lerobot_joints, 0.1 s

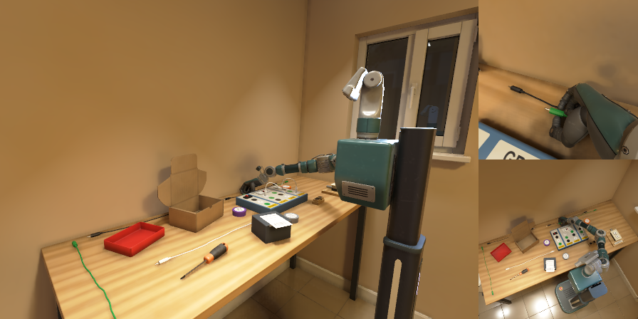R joints 69 34 -83 60 92 -31 27, 727 -100 -2, -1 54 -84, 100 2 1, 6, tips 18 31 107, 18 60 107, 6 43 74, -10 40 66, -22 39 60. Torso joints 669. Base. Camera -202 918 453, 68 -71 -16, -72 -70 2
{"j1.pos": 69.3, "j2.pos": 34.0, "j3.pos": -82.9, "j4.pos": 59.9, "j5.pos": 92.3, "j6.pos": -30.8, "j7.pos": 26.6, "grip.pos": 6, "thumb_x.pos": 17.6, "thumb_y.pos": 30.9, "thumb_z.pos": 106.6, "index_x.pos": 18.3, "index_y.pos": 60.1, "index_z.pos": 106.6, "middle_x.pos": 6.1, "middle_y.pos": 43.1, "middle_z.pos": 74.2, "ring_x.pos": -9.6, "ring_y.pos": 40.0, "ring_z.pos": 66.0, "little_x.pos": -21.5, "little_y.pos": 39.1, "little_z.pos": 59.7, "t1.pos": 669.3, "forward.pos": 0.0, "left.pos": 0.0, "turn_left.pos": 0.0}

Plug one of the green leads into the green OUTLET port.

{"j1.pos": 68.9, "j2.pos": 33.8, "j3.pos": -82.7, "j4.pos": 59.5, "j5.pos": 92.8, "j6.pos": -31.0, "j7.pos": 26.1, "grip.pos": 0, "thumb_x.pos": 17.6, "thumb_y.pos": 35.9, "thumb_z.pos": 106.6, "index_x.pos": 18.3, "index_y.pos": 57.1, "index_z.pos": 107.6, "middle_x.pos": 6.0, "middle_y.pos": 43.3, "middle_z.pos": 74.7, "ring_x.pos": -9.5, "ring_y.pos": 40.1, "ring_z.pos": 66.5, "little_x.pos": -21.3, "little_y.pos": 38.9, "little_z.pos": 60.2, "t1.pos": 669.0, "forward.pos": 0.1, "left.pos": 0.0, "turn_left.pos": 0.0}
